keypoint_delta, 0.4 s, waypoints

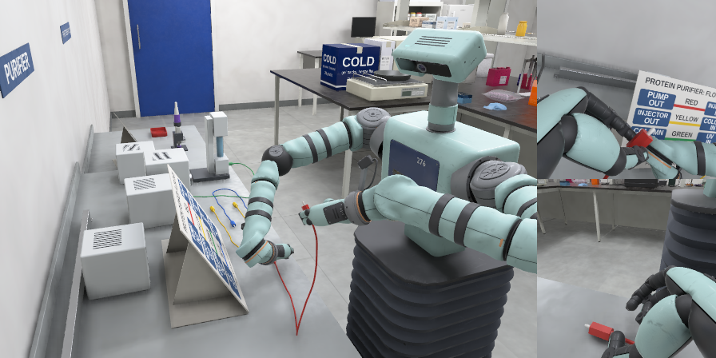R 26 701 1068, -18 73 66, 96 0 26, 16, tips 14 19 91, 14 59 91, 5 36 62. L 87 410 787, -27 46 85, 90 -21 39, 2, tips 14 -29 104, 13 -50 105, 6 -38 54. Base. Camera 1582, 0 39 92, 100 -1 0

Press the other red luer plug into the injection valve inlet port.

R495528523495501500503501502t500500500i500500500m500500500 L500500500496501499504499503t500493498i501507498m500500500 B500500500
